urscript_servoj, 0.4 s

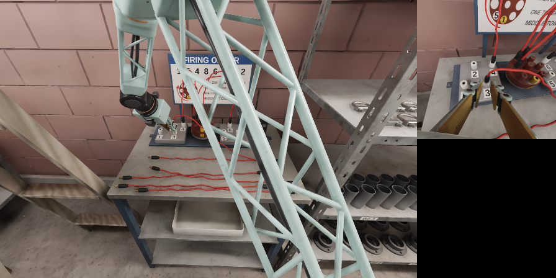R joints -26 34 107 -64 33 109, 869 222 102, 53 -29 -80, -48 -87 0, 26. Torso joints 28. Base. Head -12 37. Camera 65 192 612, 78 -17 -60, -21 -98 0
servoj([-0.4524, 0.5968, 1.8601, -1.1246, 0.5801, 1.8991])
rq_move(218)
set_torso([0.028])
set_base([0.000, 0.000, 0.0000])
set_head([-0.2110, 0.6428])

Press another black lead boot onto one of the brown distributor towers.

servoj([-0.4400, 0.5162, 1.9253, -0.9576, 0.5744, 1.6398])
set_base([0.000, 0.000, 0.0001])
set_head([-0.2124, 0.6427])
